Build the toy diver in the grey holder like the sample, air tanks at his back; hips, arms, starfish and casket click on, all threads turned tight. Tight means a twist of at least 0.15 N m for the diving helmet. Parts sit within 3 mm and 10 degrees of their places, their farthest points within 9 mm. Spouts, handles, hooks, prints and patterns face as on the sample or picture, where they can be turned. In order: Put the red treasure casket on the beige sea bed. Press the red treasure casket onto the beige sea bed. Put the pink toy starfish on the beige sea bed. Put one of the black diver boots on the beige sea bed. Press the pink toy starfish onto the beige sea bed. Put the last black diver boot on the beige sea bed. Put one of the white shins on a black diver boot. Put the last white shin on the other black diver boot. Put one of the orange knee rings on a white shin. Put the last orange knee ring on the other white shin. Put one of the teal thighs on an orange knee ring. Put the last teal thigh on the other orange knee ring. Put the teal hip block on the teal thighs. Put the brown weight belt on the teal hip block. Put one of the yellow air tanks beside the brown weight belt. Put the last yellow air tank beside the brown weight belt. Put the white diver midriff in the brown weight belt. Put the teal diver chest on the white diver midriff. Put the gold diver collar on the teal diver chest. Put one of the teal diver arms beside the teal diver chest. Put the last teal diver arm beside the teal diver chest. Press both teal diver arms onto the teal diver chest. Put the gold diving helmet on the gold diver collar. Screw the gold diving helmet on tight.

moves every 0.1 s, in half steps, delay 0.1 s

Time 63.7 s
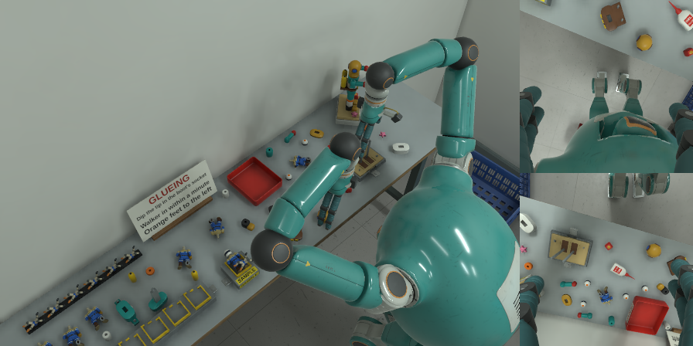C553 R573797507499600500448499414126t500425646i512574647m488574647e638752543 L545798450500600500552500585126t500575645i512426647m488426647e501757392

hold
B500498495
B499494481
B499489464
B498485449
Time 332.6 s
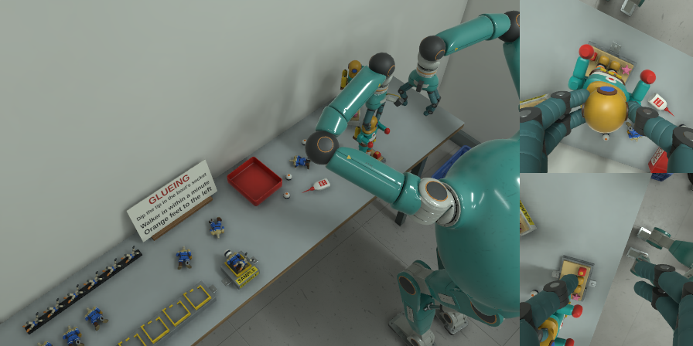C553 R620810550500600500587500451058t500462646i512537646m488537647e687758580 L582814538500600500450500413035t500527645i512475646m488474647e537779483

Lt500503500i500497500m500497500
Lt500504500i500496500m500497500
Lt500509500i500491500m500493500
Lt500507500
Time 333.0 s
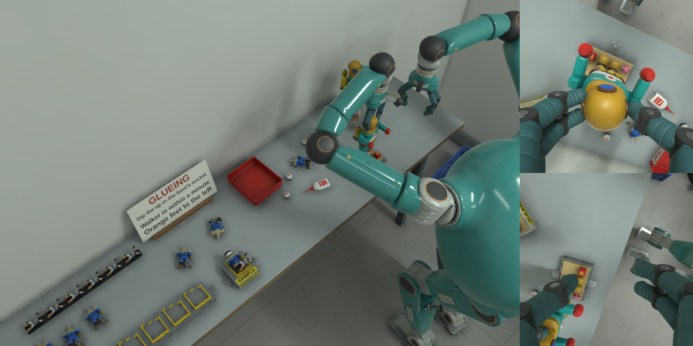C553 R620810550500600500587500451058t500462646i512537646m488537647e687758580 L582814538500600500450500413041t500530645i512472647m488471647e537779483

Lt500504500i500495500
Lt500501500
L500500500500496500500
L500500500500476500500
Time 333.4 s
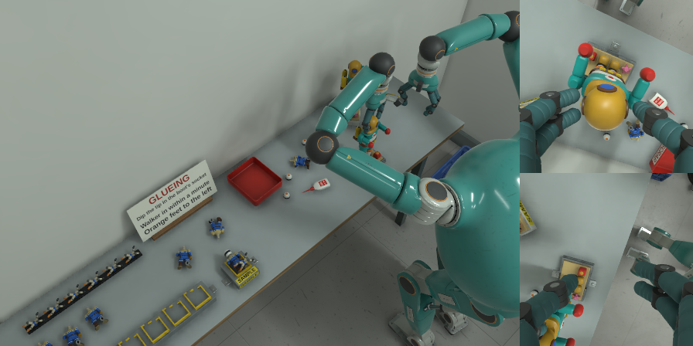C553 R620810550500600500587500451058t500462646i512537646m488537647e687758580 L582814538500600500451500413053t500536645i512465646m488465647e537779483

L500500500500452500500
L500500500500424500500e502486492
L500500500500402500500
L502500500500392500500e504480490
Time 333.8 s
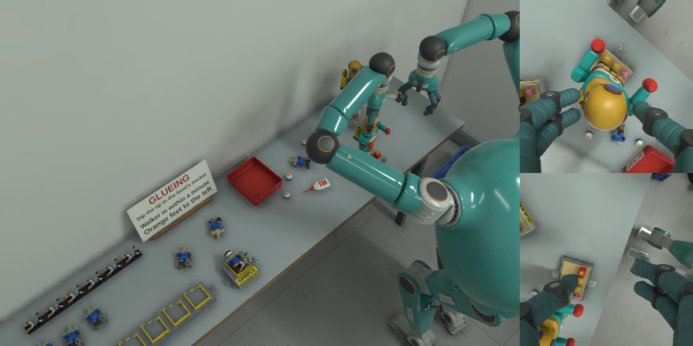C553 R620810550500600500587500451058t500462646i512537646m488537647e687758580 L582814538500600500493500400054t500536645i512465646m488465647e538777482

L502500500500390500500
L500498500500388498500
L500500500500388498500e504482490
L500500502500390500500
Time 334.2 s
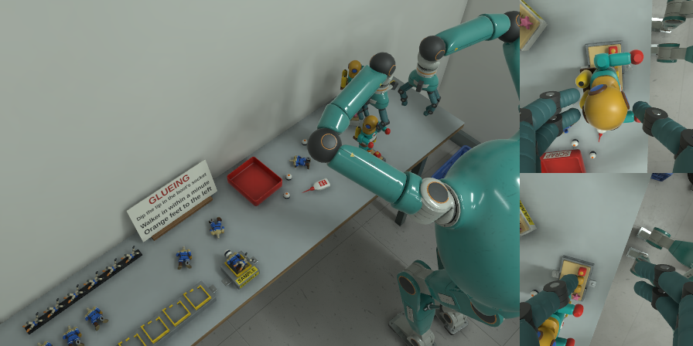C553 R620810550500600500587500451058t500462646i512537646m488537647e687759580 L583814538500600500562500421054t500536645i512465646m488465647e538774481

L500500500500390500500
L500500500500390500500e506480492
L500500500500390500500
L500500502500388500500
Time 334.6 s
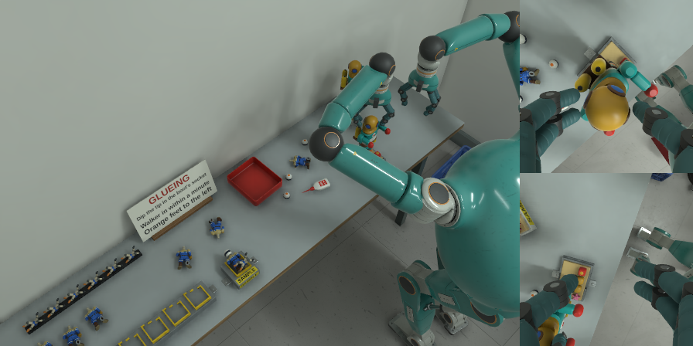C553 R620810550500600500587500451058t500462646i512537646m488537647e687758580 L582814538500600500600500494054t500536645i512465646m488465647e539770479

L498500502498388500500e506484494
L498500500498390500500
L500500500500390500500
L500500500500390500500e508480490
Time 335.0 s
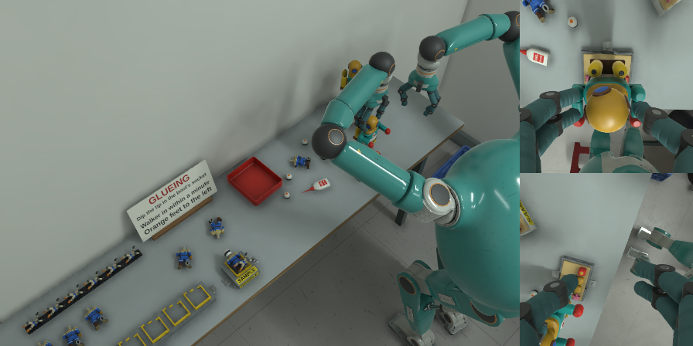C553 R620810550500600500587500451058t500462646i512537646m488537647e687758580 L582814538500600499571501571054t500536645i512465646m488465647e541767478

L498500500500390500500
L500498500500390500500
L500500500500390500500
L500500500500390500500e510480492
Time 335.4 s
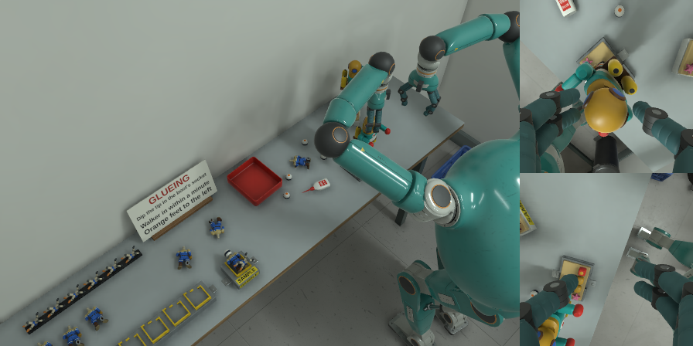C553 R620810550500600500587500451058t500462646i512537646m488537647e687759580 L582814538500600500495500600054t500536645i512465646m488465647e542763476

L500500498500388500500e506488496
L500498498500390500500
L498500500500390500500
L500500500500390500500e498502500
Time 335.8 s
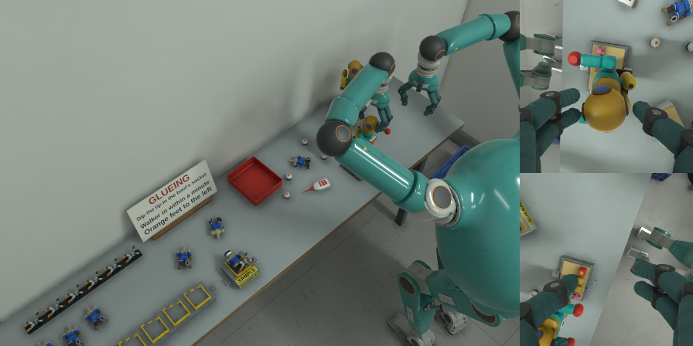C553 R620810550500600500587500451058t500462646i512537646m488537647e687758580 L582814538500600500416500554054t500536645i512465646m488465647e544760474

L502500500500390500500
L500502498498388498500
L500500498500392498500t500496500i500504500m500504500
L500500500500414500500t500494499
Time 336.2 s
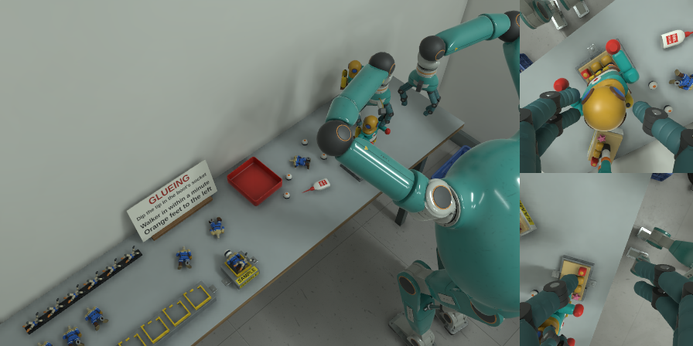C553 R620810550500600500587500451058t500462646i512537646m488537647e687758580 L582814538501600500404500473053t500536645i512465646m488465647e544759474

L500500500500438500500t500497500i500503500m500503500
L500500500500466500500t500493499i500506499m500506499
Lt500501501i500501500m500501500
hold
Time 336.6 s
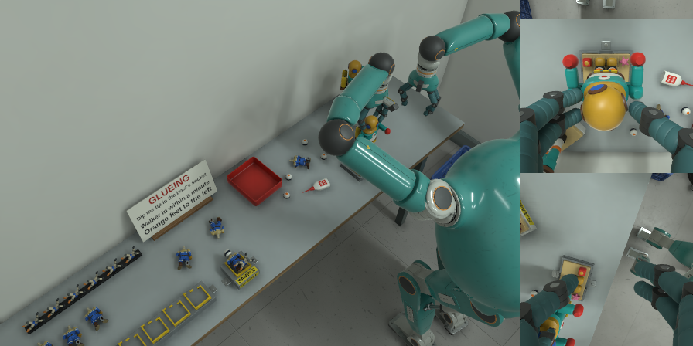C553 R620810550500600500587500451058t500462646i512537646m488537647e687758580 L582814538500600500421500438043t500530645i512470646m488470646e544758473

Lt500503501
Lt500496500i500504500m500504500
L502500500m500505500
L502500500498502500500t500495500i500505500
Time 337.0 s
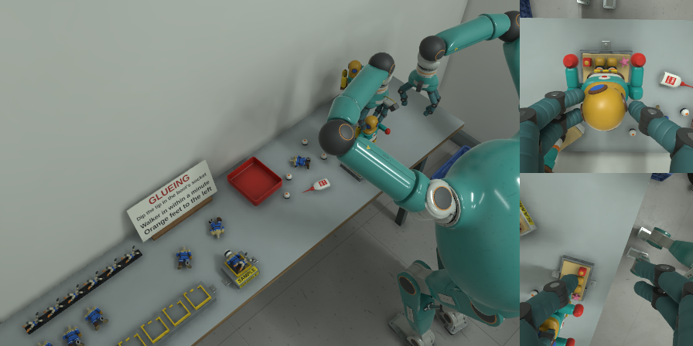C553 R620810550500600500587500451058t500462646i512537646m488537647e687758580 L582814538500600500421500438042t500530646i512471646m488471647e544758473

L502500500498504500500t500495500i500505500m500499500
L502500498500508500500t500499500i500500501m500501500
L500500498500524500500t500491497i500506498m500507498
L500500500500542500500t500484495i500511497m500514497e500502500
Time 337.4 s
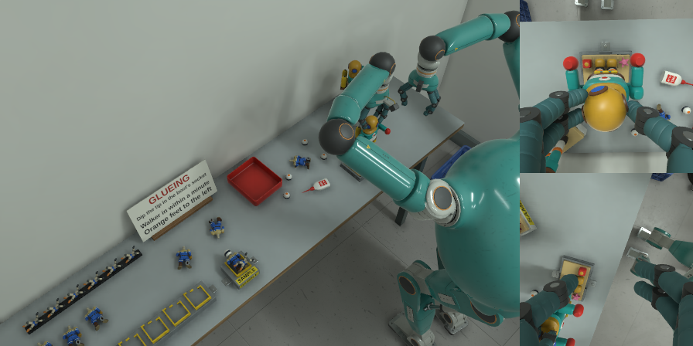C553 R620810550500600500587500451058t500462646i512537646m488537647e687758580 L583814538500600499416500446037t500527646i512474647m488472647e544758474

L500500502500570500500t500486496m500513497
L500500502502596500500t500486495m500514496
L500500500502606500500t500484495i500510497
L500500500500608500500t500483494i500511497m500515496e494512506
